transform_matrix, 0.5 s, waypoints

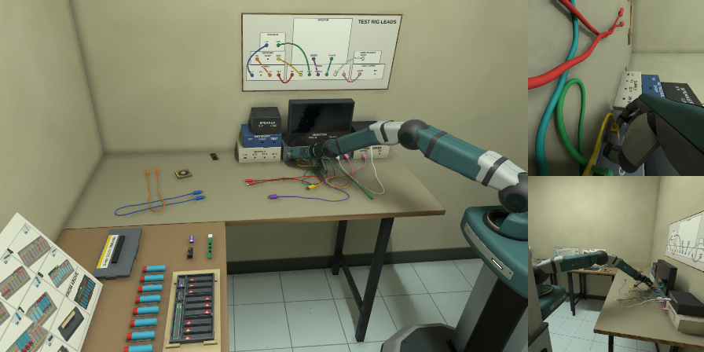R 529 -700 841, -9 -75 -66, 97 -22 12, 4, tips 18 34 106, 19 60 108, 6 45 63. Base. Camera 862 762 1633, -11 -85 -51, -99 11 2
matrix: 0.238 0.968 -0.086 0.529 0.628 -0.221 -0.746 -0.700 -0.741 0.123 -0.660 0.841; gripper: 0.004; thumb: 0.018 0.034 0.106; index: 0.019 0.060 0.108; middle: 0.006 0.045 0.063
base: 0.000 0.000 0.000

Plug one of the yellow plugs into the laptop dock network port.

matrix: 0.182 0.978 -0.101 0.529 0.622 -0.194 -0.759 -0.702 -0.762 0.075 -0.643 0.841; gripper: 0.000; thumb: 0.018 0.045 0.100; index: 0.020 0.050 0.103
